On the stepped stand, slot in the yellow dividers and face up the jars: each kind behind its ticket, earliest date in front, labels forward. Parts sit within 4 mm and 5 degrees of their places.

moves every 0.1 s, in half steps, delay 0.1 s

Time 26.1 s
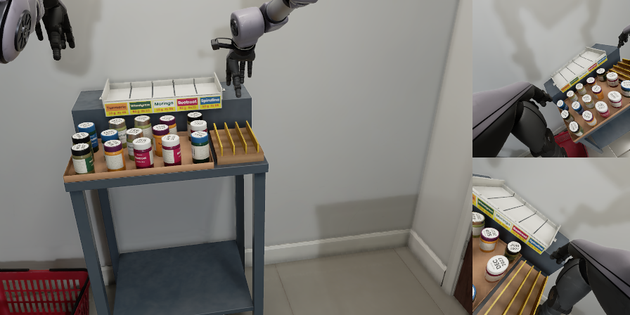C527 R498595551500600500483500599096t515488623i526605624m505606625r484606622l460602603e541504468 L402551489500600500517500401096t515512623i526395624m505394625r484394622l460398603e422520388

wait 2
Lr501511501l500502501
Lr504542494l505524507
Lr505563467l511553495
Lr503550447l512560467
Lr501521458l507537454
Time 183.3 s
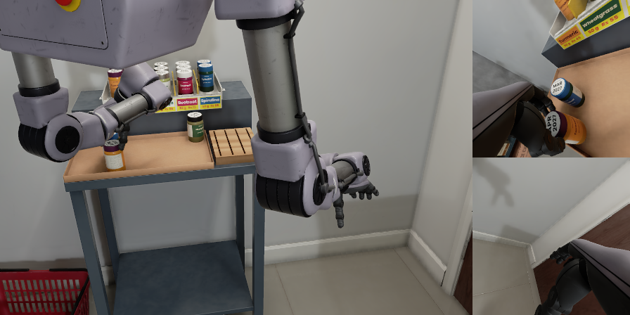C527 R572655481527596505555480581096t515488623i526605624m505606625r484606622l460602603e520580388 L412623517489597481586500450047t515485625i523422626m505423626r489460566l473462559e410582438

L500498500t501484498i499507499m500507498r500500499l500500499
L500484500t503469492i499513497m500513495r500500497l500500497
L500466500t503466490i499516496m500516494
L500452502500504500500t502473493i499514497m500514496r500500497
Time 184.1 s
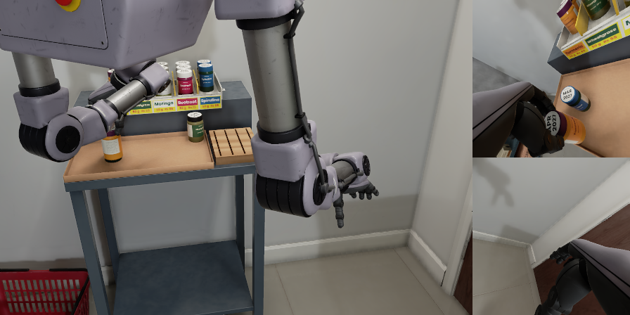C527 R572655481527596505555480581096t515488623i526605624m505606625r484606622l460602603e520580388 L412610517487598482582500443042t515482624i523425625m505425625r489460561l473462555e410582438

L502438498500534500500t501489498m500506498r500499497l500499498
L500438500500538500500t501490498i500505499m500506498l500499498
L500442500500540502500t501491499m500505499r500499498l500499498
L500446504500542502500t501488499i500505499m500506499r500499499
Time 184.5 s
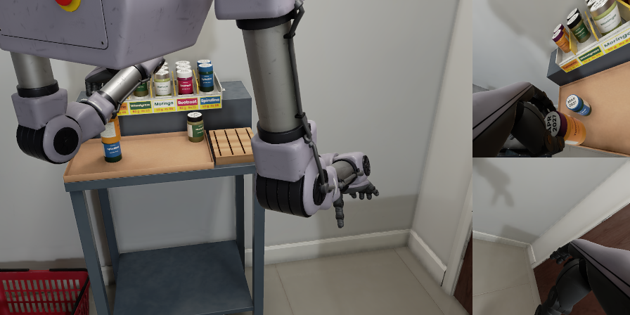C527 R572655481527596505555480581096t515488623i526605624m505606625r484606622l460602603e520580388 L412597517483598485566500425043t515484624i523425625m505426625r488459557l473461552e410582436

L500452508500540500500t501483497i499508499m500508498r500499499l500499499
L497460516500540500500t501481497m500509498r500499499
L495466524500542500500t501482497
L493476534500540500500t502484498m500508498
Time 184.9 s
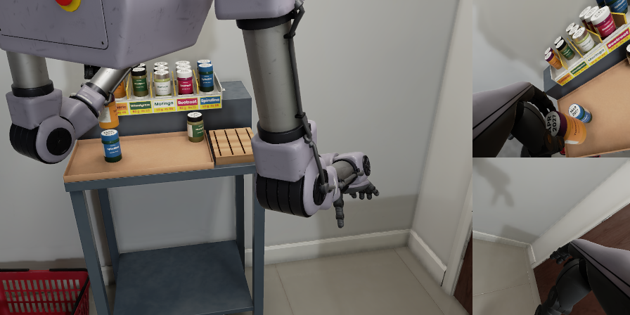C527 R572655481527596505555480581096t515488623i526605624m505606625r484606622l460602603e520580388 L412588520479597491541500409043t514483624i523425626m505425626r488457556l472460551e406582437

L492484540500540500500t502486498
L492492546500540500500t502487498i499507499m500507498
L490496550500542500500t501488498i500506499
L488498557500542498500m500506498
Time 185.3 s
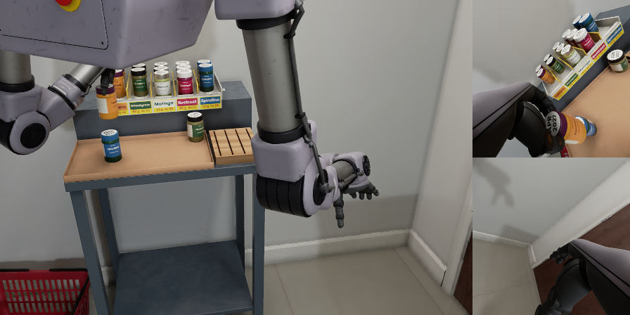C527 R572655481527596505555480581096t515488623i526605624m505606625r484606622l460602603e520580388 L411585529477597497513500401043t515483625i523425626m505426626r488457556l472460551e391579444

L488498557500540498500t500489498
L490500556500540498500
L492500558500540498500t501487498
L492498558500540498500t501484498i500507499m500507498
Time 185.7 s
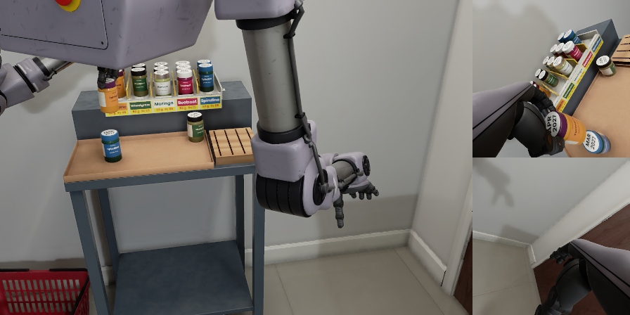C527 R572655481527596505555480581096t515488623i526605624m505606625r484606622l460602603e520580388 L408585540477597503483499401043t515484624i523426625m505426625r488457556l472460551e367568456

L492496560502540498500t501483497m500508498
L493496562502540498500
L493496564500540498500t501484498
L491498566500538498500
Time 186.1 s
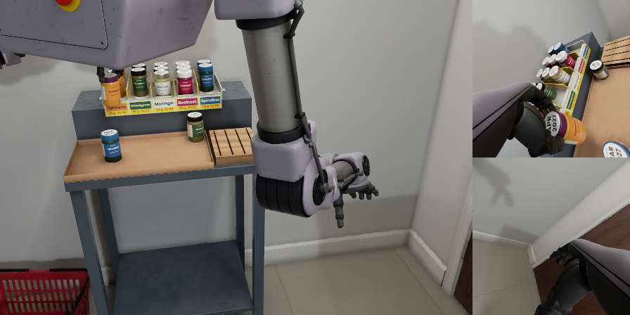C527 R572655481527596505555480581096t515488623i526605624m505606625r484606622l460602603e520580388 L407585553479597510456499410043t514483624i523425625m505426625r488457556l472460551e349549468

L485500573502536500500t502486498m500507498
L481502573502536500500
L479506571502540498500t501487498i500506499m500506498
L481504565500540498500t501488498
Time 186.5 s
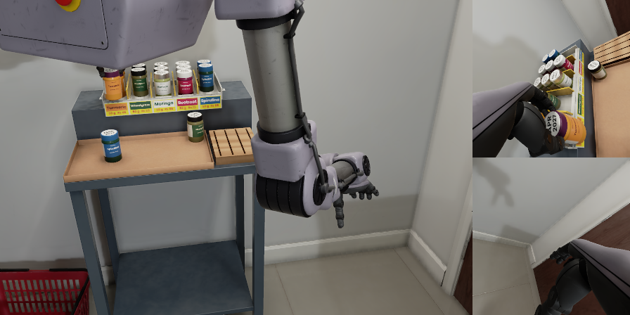C527 R572655481527596505555480581096t515488623i526605624m505606625r484606622l460602603e520580388 L404585567482597514434499425043t515483625i523425625m505426625r488457556l472460551e347541476

L486502557500540500500m500506499
L494500544500536500500
L495498530502530500500t501486498
L497498514502518500500m500507498
